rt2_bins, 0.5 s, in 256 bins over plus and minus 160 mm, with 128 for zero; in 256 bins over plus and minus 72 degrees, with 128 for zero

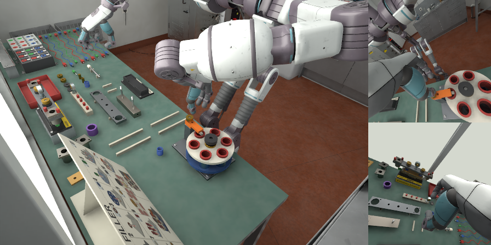R 682 -221 244, 0 0 -100, 97 -26 0, 26, tips 24 26 134, 25 90 136, 9 54 93. L 546 260 183, -4 -1 -100, 97 25 -4, 31, tips 21 -33 153, 34 -84 154, 9 -84 154. Base. Camera 1019 753 710, -48 -57 -67, -78 62 3

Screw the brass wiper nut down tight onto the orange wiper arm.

0 128 128 128 128 128 128 199 128 128 128 128 128 128 128 128 128 141 115 100 128 129 138 187 128 128 128 128 128 128 128 128 128 128 128 128
